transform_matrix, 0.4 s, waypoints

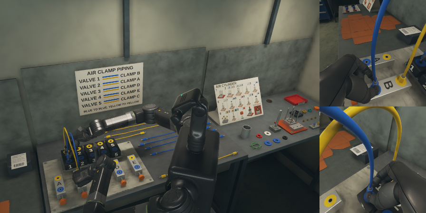R 655 -157 111, 20 52 -83, 93 -36 0, 2, tips 15 35 124, 17 59 126, 7 45 63, -10 43 56, -22 42 51. L 528 -39 92, 33 -45 -83, -78 -63 3, 2, tips 14 -35 124, 17 -59 125, 6 -46 62, -10 -43 55, -22 -42 50. Base. Camera -22 830 1110, 17 -84 -52, -97 -23 5
right matrix: 0.298 0.934 0.200 0.655 0.776 -0.359 0.518 -0.157 0.556 0.001 -0.831 0.111; gripper: 0.002; thumb: 0.015 0.035 0.124; index: 0.017 0.059 0.126; middle: 0.007 0.045 0.063; ring: -0.010 0.043 0.056; little: -0.022 0.042 0.051
left matrix: 0.538 -0.776 0.330 0.528 -0.631 -0.630 -0.452 -0.039 0.558 0.035 -0.829 0.092; gripper: 0.002; thumb: 0.014 -0.035 0.124; index: 0.017 -0.059 0.125; middle: 0.006 -0.046 0.062; ring: -0.010 -0.043 0.055; little: -0.022 -0.042 0.050
base: 0.000 0.000 0.000

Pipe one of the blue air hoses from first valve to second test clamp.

right matrix: 0.298 0.933 0.200 0.652 0.776 -0.359 0.518 -0.158 0.555 0.001 -0.832 0.107; gripper: 0.000; thumb: 0.017 0.052 0.118; index: 0.019 0.041 0.120; ring: -0.010 0.042 0.055
left matrix: 0.538 -0.776 0.330 0.527 -0.632 -0.630 -0.452 -0.039 0.558 0.035 -0.829 0.088; gripper: 0.000; thumb: 0.015 -0.049 0.119; index: 0.019 -0.045 0.120; middle: 0.006 -0.046 0.063; ring: -0.011 -0.042 0.056
